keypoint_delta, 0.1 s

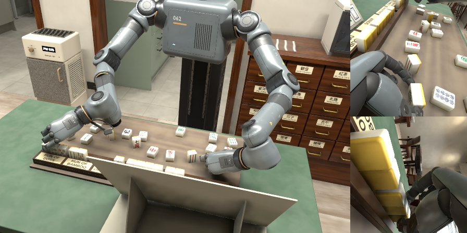R -384 616 778, -72 67 16, -39 -20 -90, 10, tips 17 27 123, 25 62 124, 6 45 63, -14 43 56. L 156 646 763, -2 69 73, 97 -16 19, 23, tips 17 -18 124, 26 -72 125, 6 -45 63, -14 -43 56. Base. Camera 675, 3 53 85, 100 -5 0

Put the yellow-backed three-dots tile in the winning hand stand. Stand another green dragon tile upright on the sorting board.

R500497500502500504498499496t500496500i501505500m500500501r500500501 L500494502505502498496503496t500504500i501496500m500500501r500500501 B500500500
